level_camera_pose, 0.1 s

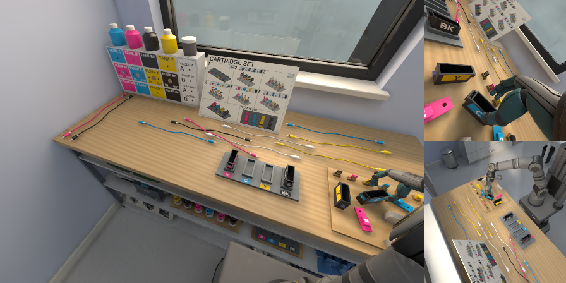R 526 478 251, 0 100 0, -12 0 99, 37, tips 13 14 105, 20 64 105, 6 64 106. Base. Camera 552, 0 72 70, 100 0 0
R631620313500600500488500599037t500500500i500500500m500500500 B500500500

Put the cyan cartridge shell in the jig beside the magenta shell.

R631624313500600500488500599037
